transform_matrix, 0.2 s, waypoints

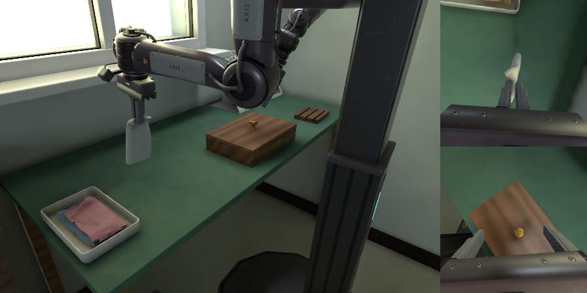R 274 -182 183, 27 38 -88, 82 -57 0, 110. L 442 191 188, 13 -2 -99, 99 -9 13, 8. Base. Camera -196 668 482, 53 -72 -45, -81 -59 0
right matrix: 0.508 0.818 0.269 0.274 0.724 -0.575 0.382 -0.182 0.467 0.001 -0.884 0.183; gripper: 0.110
left matrix: 0.089 0.987 0.130 0.442 0.996 -0.087 -0.020 0.191 -0.009 0.132 -0.991 0.188; gripper: 0.008
base: 0.000 0.000 0.000

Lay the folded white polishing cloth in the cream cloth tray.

right matrix: 0.508 0.818 0.269 0.274 0.724 -0.575 0.381 -0.182 0.466 0.002 -0.885 0.183
left matrix: 0.105 0.988 0.117 0.440 0.995 -0.104 -0.012 0.251 0.000 0.117 -0.993 0.195
